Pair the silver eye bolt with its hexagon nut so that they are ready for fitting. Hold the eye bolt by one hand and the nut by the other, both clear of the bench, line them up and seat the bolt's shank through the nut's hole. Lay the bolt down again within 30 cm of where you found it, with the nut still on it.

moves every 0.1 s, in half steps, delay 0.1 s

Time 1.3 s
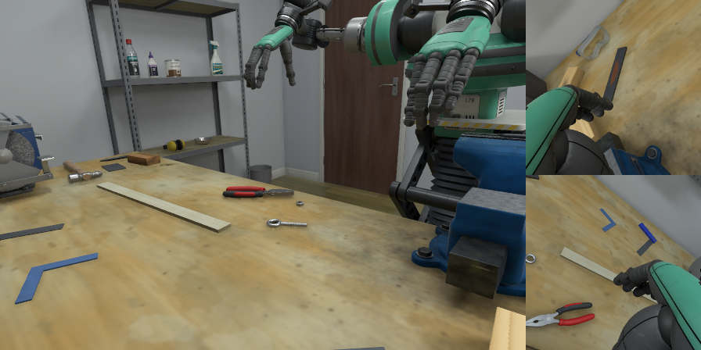C517 R508501453501600501423501436096t515488623i521606624m504606625r487607622l472604602e541461552 L563515370500600500577500564096t515512623i521394624m504394625r488393622l472396602e654496350

hold
Le503484494
Le510458485
L500498500e512440481
Le511436484
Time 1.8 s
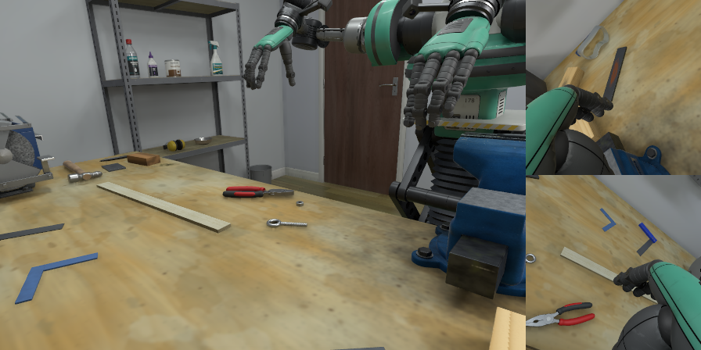C517 R508501453501600501423501436096t515488623i521606624m504606625r487607622l472604602e541461552 L563515370500600500577500564096t515512623i521394624m504394625r488393622l472396602e655492348

Le511438487
Le510438489
L500498500e508440493
Le507440496
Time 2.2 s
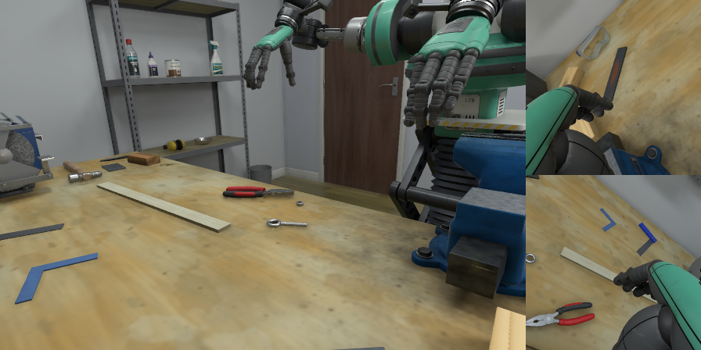C517 R508501453501600501423501436096t515488623i521606624m504606625r487607622l472604602e541461552 L563515370500600500577500564096t515512623i521394624m504394625r488393622l472396602e657479345

Le508438498
Le501444502
L499498503e504444502
Re500500500 Le501442506
